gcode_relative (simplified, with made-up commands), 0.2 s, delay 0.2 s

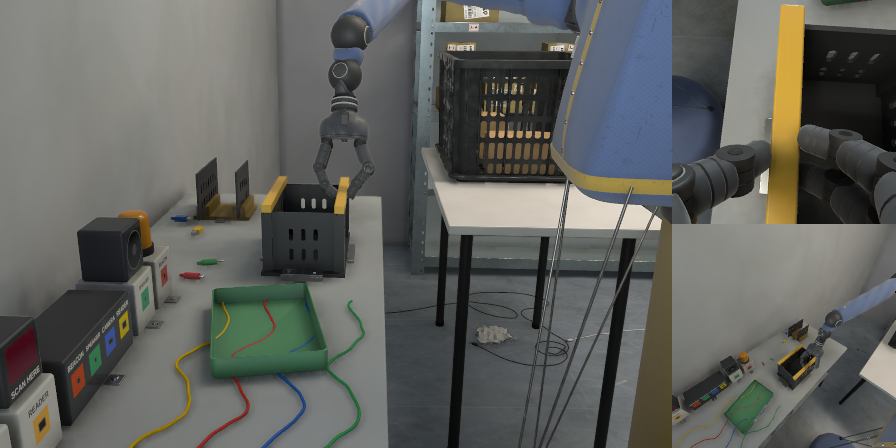R 618 -60 151, -5 42 -91, 99 10 0, 15, tips 0 -19 176, 15 19 178, -15 19 178. Base. Camera 410 1340 516, 15 -94 -30, -99 -16 0

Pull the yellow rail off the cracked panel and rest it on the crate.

G91 G1 X-0.4 Y0.5 Z9.2 A0.0 B0.0 C0.0 S0.0
